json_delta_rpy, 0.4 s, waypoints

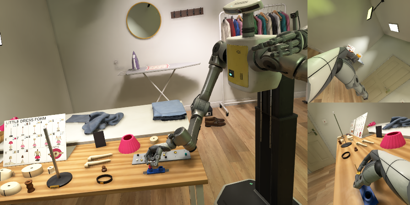R 687 93 786, 59 48 -65, 64 -77 2, 2, tips 18 38 122, 19 65 124, 7 48 71, -11 45 63. L 329 530 1380, 97 -19 -11, -20 -98 -9, 104, tips 9 10 133, 25 -112 135, 6 -113 135, -11 -113 131. Base. Camera 800 1211 1481, -15 -94 -30, -97 20 -13

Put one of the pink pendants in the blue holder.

{"right": {"position": {"x": 0.3, "y": 0.3, "z": -12.8}, "grip": 0.00, "thumb": {"thumb_x": -0.1, "thumb_y": 4.3, "thumb_z": -1.2}, "index": {"index_x": 0.3, "index_y": -3.6, "index_z": -1.3}, "middle": {"middle_x": 0.0, "middle_y": 0.0, "middle_z": -0.1}, "ring": {"ring_x": 0.0, "ring_y": 0.0, "ring_z": -0.1}}, "left": {"position": {"x": 0.3, "y": 0.3, "z": -0.2}}, "base": {"forward": 0.0, "left": 0.1, "turn_left": 0.0}}
